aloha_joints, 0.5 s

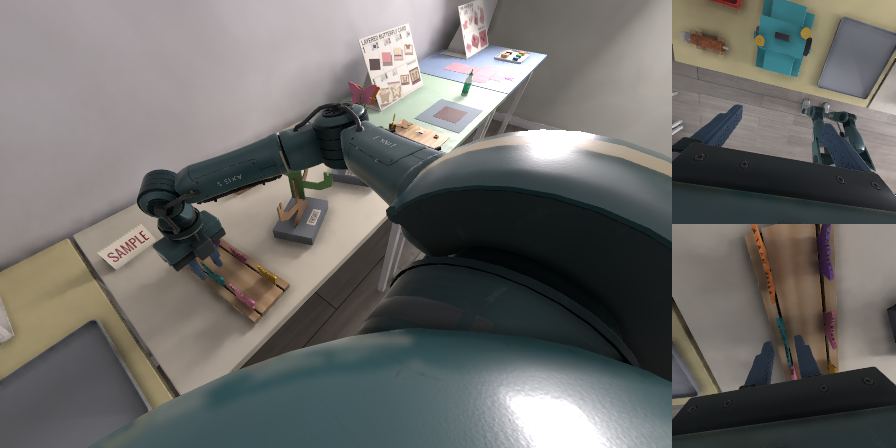R joints 77 31 -94 86 -101 79 52, 498 -139 72, 0 0 -100, 8 -100 0, 30. L joints -1 118 11 94 119 -97 8, 368 475 393, 0 0 -100, 0 -100 0, 110. Torso joints 431. Base. Head -51 47. Camera 80 -62 558, 43 -53 -73, -77 -63 0
[-0.014, 2.064, 0.186, 1.633, 2.077, -1.690, 0.145, 1.00, 1.342, 0.542, -1.637, 1.499, -1.760, 1.376, 0.899, 0.27, 0.431, 0.000, 0.000, 0.000, -0.883, 0.820]

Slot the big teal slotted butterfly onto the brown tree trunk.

[-0.014, 2.064, 0.186, 1.633, 2.077, -1.690, 0.145, 1.00, 1.305, 0.529, -1.652, 1.465, -1.787, 1.336, 0.887, 0.27, 0.431, 0.000, 0.000, 0.000, -0.882, 0.820]
